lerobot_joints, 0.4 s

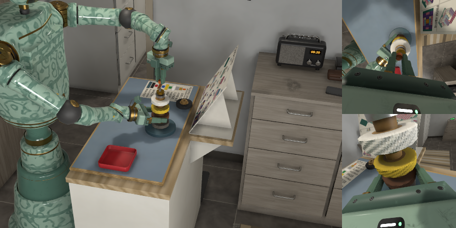R joints 59 0 -105 65 -24 -47 -56, 549 138 83, 80 54 -24, 57 -82 3, 77. L joints 88 25 -79 75 124 -121 -22, 543 148 256, -1 1 -100, 92 -38 -1, 17. Torso joints 433. Base. Camera 1062 -1537 1245, -22 80 -55, 96 28 1
{"right_j1.pos": 59.1, "right_j2.pos": 0.0, "right_j3.pos": -105.3, "right_j4.pos": 64.6, "right_j5.pos": -23.7, "right_j6.pos": -47.5, "right_j7.pos": -55.7, "right_grip.pos": 70, "left_j1.pos": 88.1, "left_j2.pos": 24.5, "left_j3.pos": -79.3, "left_j4.pos": 74.8, "left_j5.pos": 124.4, "left_j6.pos": -120.6, "left_j7.pos": -22.0, "left_grip.pos": 15, "t1.pos": 433.0, "forward.pos": 0.0, "left.pos": 0.0, "turn_left.pos": 0.0}

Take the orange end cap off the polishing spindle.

{"right_j1.pos": 59.0, "right_j2.pos": 0.0, "right_j3.pos": -105.4, "right_j4.pos": 64.3, "right_j5.pos": -24.0, "right_j6.pos": -47.2, "right_j7.pos": -55.3, "right_grip.pos": 61, "left_j1.pos": 76.1, "left_j2.pos": 34.1, "left_j3.pos": -71.7, "left_j4.pos": 82.9, "left_j5.pos": 115.3, "left_j6.pos": -119.5, "left_j7.pos": -47.4, "left_grip.pos": 0, "t1.pos": 433.4, "forward.pos": 0.0, "left.pos": 0.0, "turn_left.pos": 0.0}
